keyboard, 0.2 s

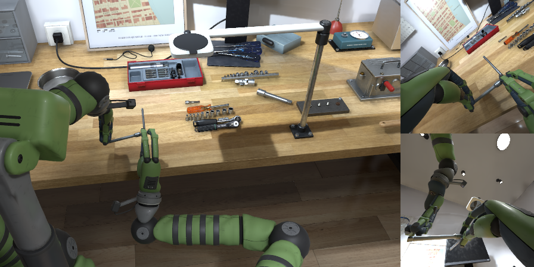R -147 724 813, -13 -30 94, 36 -90 -24, 5, tips 15 32 146, 25 53 144, 6 50 144. L -251 717 793, -9 100 -4, 16 -3 -99, 0, tips 15 -36 145, 23 -45 144, 6 -45 144. Camera 1628, 0 66 75, 100 0 0

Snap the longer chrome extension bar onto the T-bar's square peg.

R> x5 thumb 0 -3 0 index 0 2 1 L> d4 r2 thumb 0 -2 0 index 0 2 -1
